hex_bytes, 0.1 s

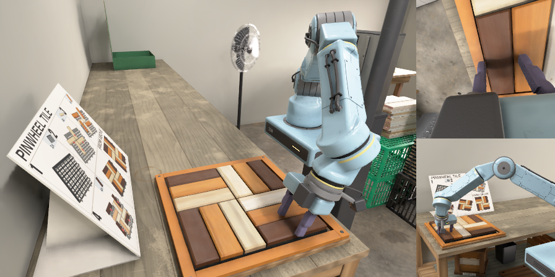R 184 393 392, -33 94 -11, -32 0 95, 52. Base. Camera 1304, 0 44 90, 100 0 0

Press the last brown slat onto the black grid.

8127F87DD800800800295800800800
